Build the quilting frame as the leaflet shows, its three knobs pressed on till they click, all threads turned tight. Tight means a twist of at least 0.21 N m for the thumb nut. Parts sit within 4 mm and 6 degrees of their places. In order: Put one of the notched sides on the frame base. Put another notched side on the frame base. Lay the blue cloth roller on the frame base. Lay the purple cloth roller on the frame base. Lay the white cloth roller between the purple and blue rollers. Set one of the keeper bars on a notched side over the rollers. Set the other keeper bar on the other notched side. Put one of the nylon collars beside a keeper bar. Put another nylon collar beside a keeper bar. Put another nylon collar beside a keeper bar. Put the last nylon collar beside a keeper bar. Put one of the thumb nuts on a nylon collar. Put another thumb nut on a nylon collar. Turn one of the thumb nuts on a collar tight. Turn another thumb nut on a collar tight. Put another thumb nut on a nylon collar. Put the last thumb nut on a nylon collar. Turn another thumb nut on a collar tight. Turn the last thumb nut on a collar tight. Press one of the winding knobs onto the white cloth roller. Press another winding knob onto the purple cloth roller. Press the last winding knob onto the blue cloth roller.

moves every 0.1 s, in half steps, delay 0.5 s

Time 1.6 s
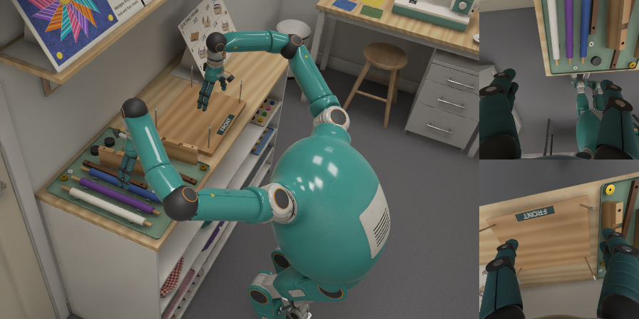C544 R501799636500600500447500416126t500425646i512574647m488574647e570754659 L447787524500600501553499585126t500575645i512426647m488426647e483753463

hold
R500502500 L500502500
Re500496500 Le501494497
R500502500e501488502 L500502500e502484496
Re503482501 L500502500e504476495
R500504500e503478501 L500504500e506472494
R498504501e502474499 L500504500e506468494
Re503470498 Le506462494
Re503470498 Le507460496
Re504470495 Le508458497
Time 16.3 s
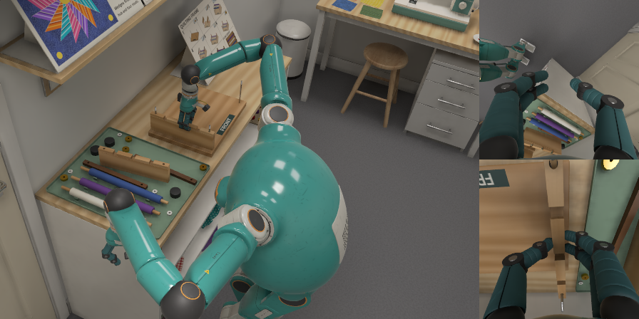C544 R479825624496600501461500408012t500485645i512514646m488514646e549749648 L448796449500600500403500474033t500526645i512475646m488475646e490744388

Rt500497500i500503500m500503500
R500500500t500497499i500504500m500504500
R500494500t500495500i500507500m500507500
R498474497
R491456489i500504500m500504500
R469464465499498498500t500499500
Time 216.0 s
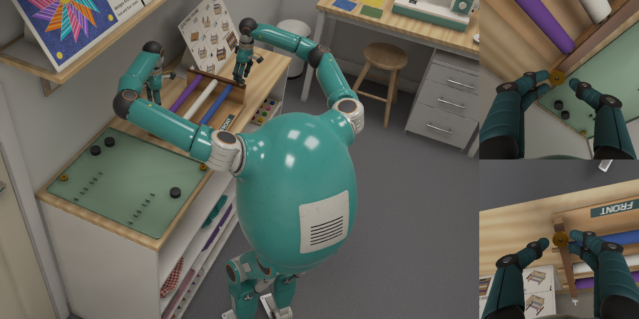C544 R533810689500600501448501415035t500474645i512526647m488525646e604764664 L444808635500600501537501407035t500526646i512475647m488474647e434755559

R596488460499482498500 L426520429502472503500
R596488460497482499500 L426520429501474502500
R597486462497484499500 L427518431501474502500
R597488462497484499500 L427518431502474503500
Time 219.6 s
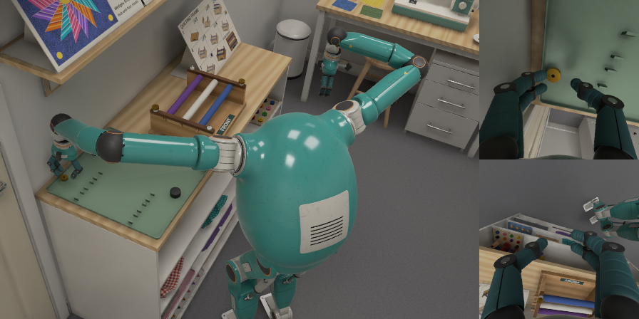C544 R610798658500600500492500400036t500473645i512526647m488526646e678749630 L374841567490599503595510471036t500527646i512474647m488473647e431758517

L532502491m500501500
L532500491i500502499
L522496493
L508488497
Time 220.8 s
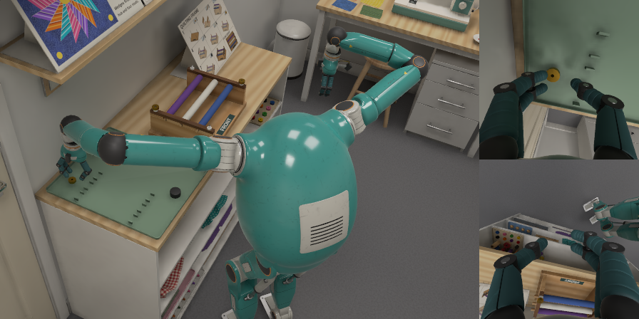C544 R610798658500600500492500400036t500473645i512526647m488526646e678749630 L382837564490599503595511471036t500527646i512474647m488474647e434753510

L495498503499466496500
L491496504498450494500
L489494505500440493500
L489496505502434492500
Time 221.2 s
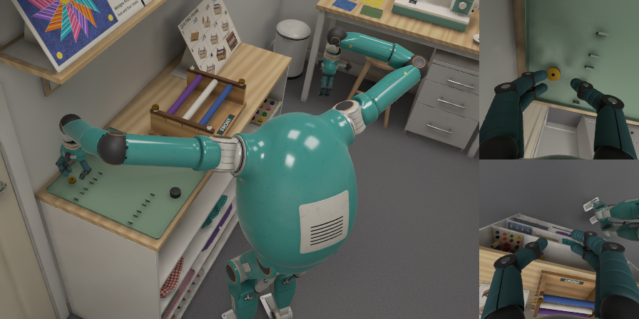C544 R610798658500600500492500400036t500473645i512526647m488526646e678749630 L382837564490599503595511472035t500527646i512474647m488474647e434753510

L491496504502436492500
L492496503501448494500i500501499
L494496502501462497500
L497498502501480497500
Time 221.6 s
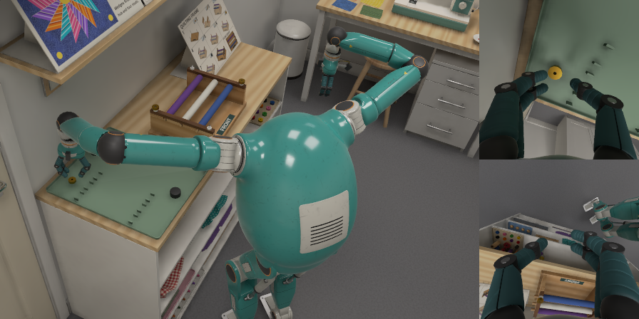C544 R610798658500600500492500400036t500473645i512526647m488526646e678749630 L381836565494600500600506506034t500526646i512474647m488475647e433755513

hold
hold
hold
L501516497
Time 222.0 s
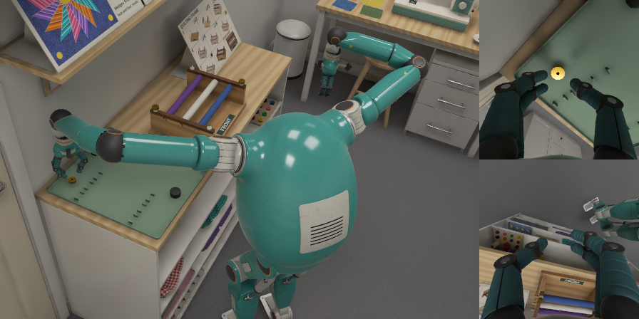C544 R610798658500600500492500400036t500473645i512526647m488526646e678749630 L379835566499600500590501544034t500526646i512475647m488475647e431757516

L501530497
L502536499
L500532500501500502500
L500530500
L502526499
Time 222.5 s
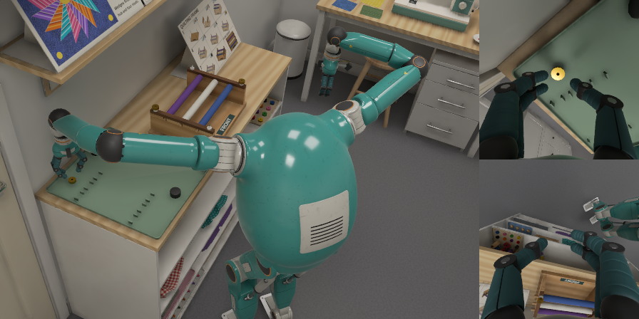C544 R610798658500600500492500400036t500473645i512526647m488526646e678749630 L379835566500600500588500547034t500526646i512475646m488475647e431757517

L500516500
hold
L500502500
Lt500501500
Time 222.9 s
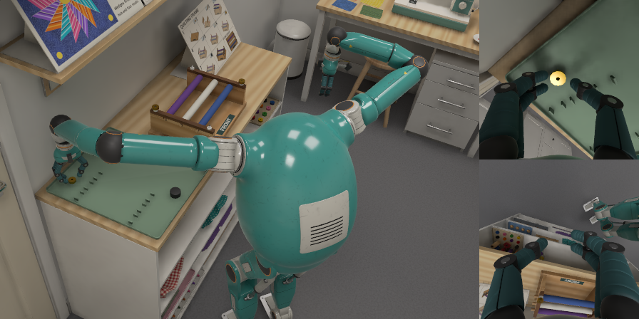C544 R610798658500600500492500400036t500473645i512526647m488526646e678749630 L379843566500600500588500547034t500526646i512475646m488475647e431759518

Rt500504500i500496500m500496500 Lt500496500i500503500m500505500
Rt500503500i500498500m500499500 Lt500495500i500504500
Rt500507498i500495499m500495499 Lm500505500
Rt500501500i500499500m500499500 Lt500495500i500504500m500505500
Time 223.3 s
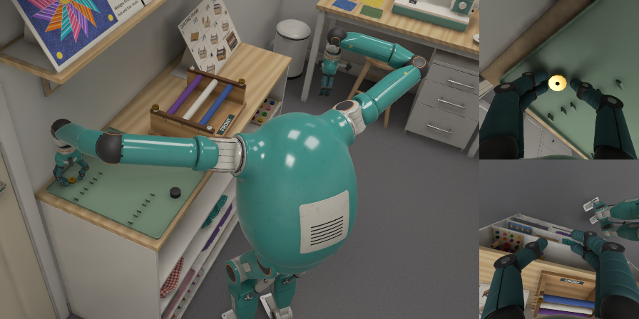C544 R610798658500600500492500400036t500473645i512526647m488526646e678749630 L379845566499600500588500547033t500526645i512475646m488475647e430760518

Rt500505499i500495499m500496499 Lt500495500i500504500m500505500
Rt500499501i500500501m500499501 Lt500495500i500504500m500505500
Rt500503500i500497500m500498500 Lt500499500i500504500m500501500
Rt500497501i500501501m500501501 Lt500497499i500501500m500503499
Ri500501500 Lt500492497i500505498m500507497
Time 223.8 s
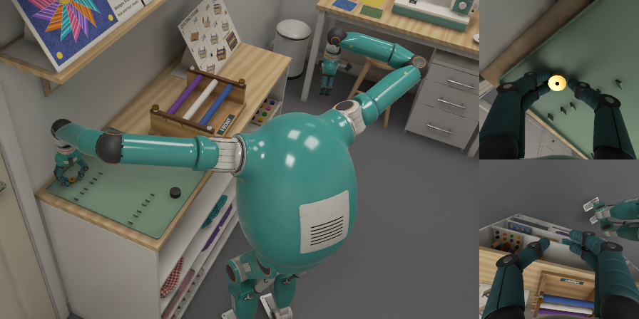C544 R610798658500600500492500400027t500478644i512522646m488523646e678749630 L379845566500600500588500547025t500521645i512479646m488480647e430760518

Lt500487495i500508497m500510496
R496500501t500499500 L500498500t500486495i500509497m500510497
R476502499 L503474501500496500500m500510497
R450506497500498500500 L512448504500488500500
R426510494500496500500 L542438513500468500500
R409512493500496500500 L572440522500446500500i500509497m500511496
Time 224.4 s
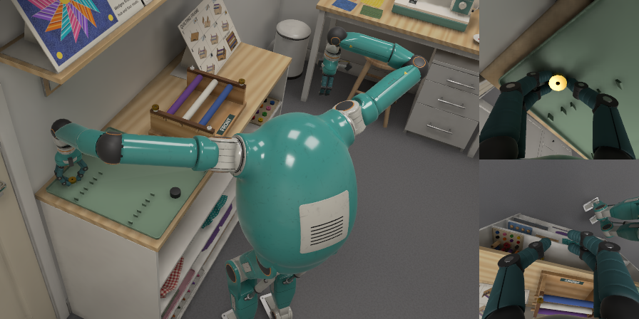C544 R610798658500600500492500400027t500477645i512521647m488522647e678749630 L379845566500600500588500547020t500519645i512482646m488482647e430760518

R402512493500496500500 L588444523500432500500
R399512493500496500500 L592448525500428500500
R399512493500496500500 L592450525500426500500
R400512495500496500500e397518552 L592450525501426497500
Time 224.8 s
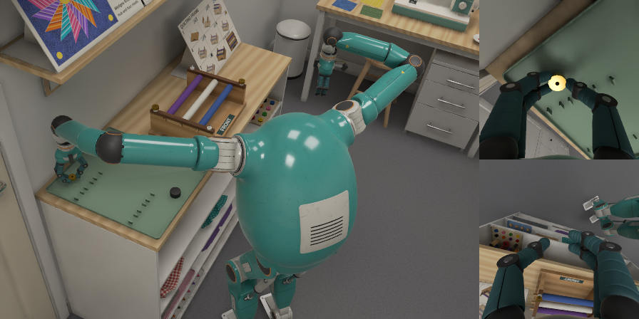C544 R602799658500600500493500400028t500477645i512522647m488522647e671753640 L382838566499600500585500553018t500517645i512482646m488482647e432756515

R402512493500494500500e395512541 L593448524501426497500
R401512492e402498530 L593450524501428497500
R401514492501496502500e405488520 L593450524500428500500
R400512495503496501500e404490514 L592450525500426500500
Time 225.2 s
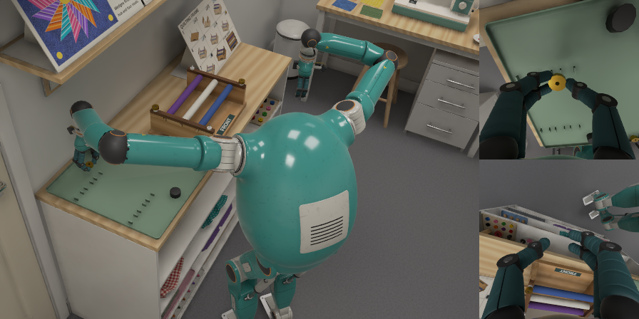C544 R581801656500600500496500400028t500477645i512522647m488522647e650761656 L400827572499600500550501587018t500517645i512482646m488482646e436749507

R402514493500496500500 L592452525501426497500
R402512493501496502500 L592450525501428497500
R402512493501494502500 L593450524501428497500
R406510493 L589452525499430498500
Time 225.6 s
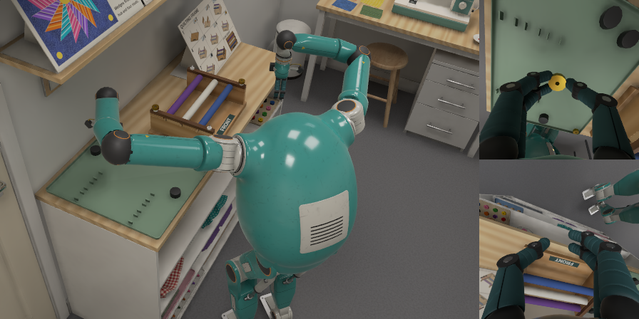C544 R559804655500600500499500400028t500477645i512522647m488522647e628761663 L421815577499600500497500600018t500517645i512482646m488482646e438746505

R425510495501496502500 L573460519499442498500
R446508498 L552472513500458500500
R472504497 L527484508500476500500
R492500498 L509496503
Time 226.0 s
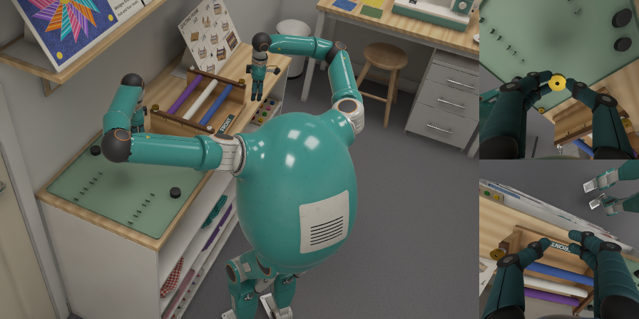C544 R537807653500600500502500400028t500477645i512522647m488522647e606762664 L441804582499600500446499584018t500517645i512482646m488482646e436747509

hold
hold
hold
B500498504
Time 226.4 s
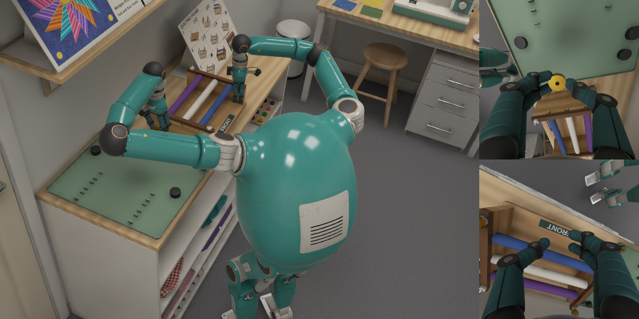C544 R522809652500600500505500400028t500477645i512522647m488522647e595762662 L455797586499600500419499558018t500517645i512482646m488482646e434748516

B500496511
B499492520
B499489528
B499486536
